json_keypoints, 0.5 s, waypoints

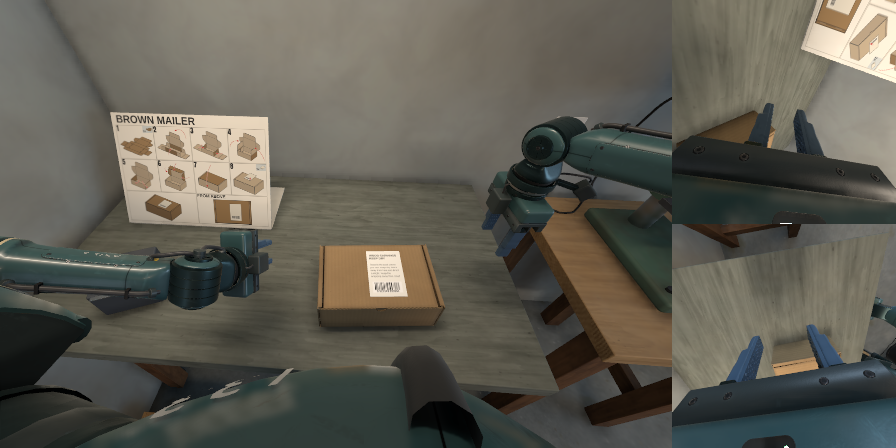R 546 -189 170, 0 0 -100, -96 -28 0, 60. L 419 259 128, 77 -1 -64, 63 17 76, 29. Base. Head 15 46. Camera 107 21 587, 67 18 -72, 26 -96 0
{"right": {"points": [546.6, -188.4, 290.1, 584.7, -177.8, 169.9, 508.1, -200.1, 170.2]}, "left": {"points": [326.9, 259.9, 204.3, 434.6, 263.3, 146.2, 404.1, 254.8, 109.4]}, "base": [0.0, 0.0, 0.000], "head": [0.266, 0.801]}

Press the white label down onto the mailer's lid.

{"done": true}
